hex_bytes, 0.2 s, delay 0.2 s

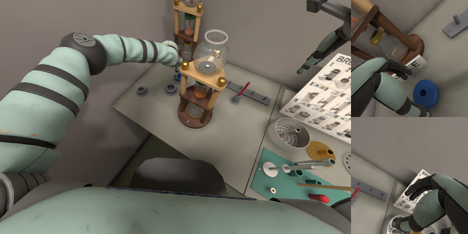R 333 211 248, 0 100 0, 80 0 60, 45, tips 12 11 104, 20 68 105, 6 68 105. L 12 490 522, 0 100 0, -32 0 -95, 68, tips 12 1 105, 20 -79 106, 5 -80 105. Base. Head 4 55. Camera 1322, -1 90 43, 100 1 0

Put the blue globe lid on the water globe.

8008008008008008007038008008008008008008008008008087F58AA7FB7FD7E4288800800800800800800800800800800800800800800
